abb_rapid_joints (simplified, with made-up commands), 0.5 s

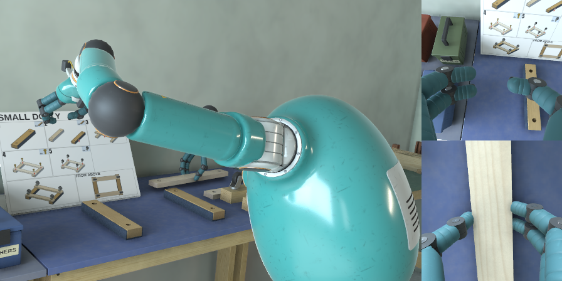R joints 58 65 -14 70 -102 93 -154, 567 -439 33, 9 25 -96, 94 -35 0, 42, tips 0 -29 145, 12 30 146, -12 30 146. L joints 103 91 -56 113 -94 63 -58, 594 245 310, 65 -26 -71, -37 -93 0, 34, tips 0 26 130, 12 -25 131, -12 -24 130. Torso joints 402. Base. Camera -272 1210 535, 42 -89 -19, -89 -44 9
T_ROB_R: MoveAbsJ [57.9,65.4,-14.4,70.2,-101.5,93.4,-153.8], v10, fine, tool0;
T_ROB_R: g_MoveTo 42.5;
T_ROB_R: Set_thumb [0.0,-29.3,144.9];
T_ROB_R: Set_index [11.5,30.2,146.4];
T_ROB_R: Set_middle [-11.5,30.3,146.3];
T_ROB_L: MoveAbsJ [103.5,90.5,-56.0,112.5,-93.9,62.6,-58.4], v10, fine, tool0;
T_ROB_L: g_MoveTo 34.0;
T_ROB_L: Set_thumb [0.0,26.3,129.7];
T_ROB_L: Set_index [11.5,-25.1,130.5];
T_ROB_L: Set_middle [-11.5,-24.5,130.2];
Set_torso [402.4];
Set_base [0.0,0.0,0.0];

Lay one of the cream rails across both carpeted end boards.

T_ROB_R: MoveAbsJ [57.5,65.3,-13.8,89.5,-98.1,99.2,-144.0], v300, fine, tool0;
T_ROB_R: g_MoveTo 27.5;
T_ROB_R: Set_thumb [0.0,4.3,130.6];
T_ROB_R: Set_index [11.5,2.5,137.6];
T_ROB_R: Set_middle [-11.5,3.7,137.6];
T_ROB_L: MoveAbsJ [103.6,90.6,-55.9,112.5,-93.8,62.7,-58.4], v10, fine, tool0;
T_ROB_L: Set_thumb [0.0,25.3,129.6];
T_ROB_L: Set_index [11.5,-25.1,130.8];
T_ROB_L: Set_middle [-11.5,-24.8,130.3];
